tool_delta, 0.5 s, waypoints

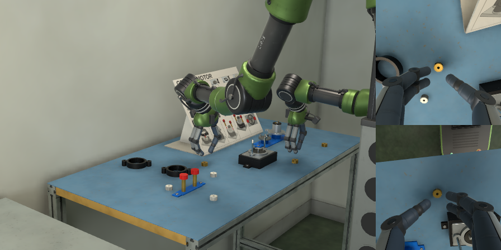R 390 586 1820, 0 100 0, -62 0 -78, 26, tips 0 -22 145, 12 21 147, -12 21 147. L 69 587 1778, 0 100 -1, 85 0 52, 27, tips 0 22 145, 12 -22 146, -12 -22 146. Base. Camera 646, 0 27 96, 100 -1 0

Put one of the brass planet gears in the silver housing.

R499496537500500500492t500504499i500495499m500495499 L499500500500500500501t500500500i500500500m500500500 B500500500
